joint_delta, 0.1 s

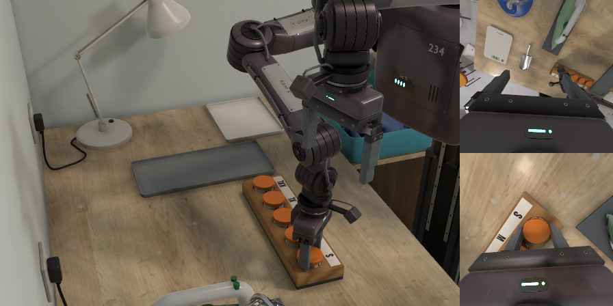R joints 89 13 -112 97 -68 -4 59, 407 -9 859, 0 0 -100, 90 43 0, 55. L joints 144 6 -146 63 -85 67 121, 559 181 1268, 0 0 -100, 0 -100 0, 110. Torso joints 763. Base. Camera 1149 722 1774, -49 -68 -53, -81 59 -1

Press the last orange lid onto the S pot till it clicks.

R499500499501500498501510 L502501502503499499501500 B500500500
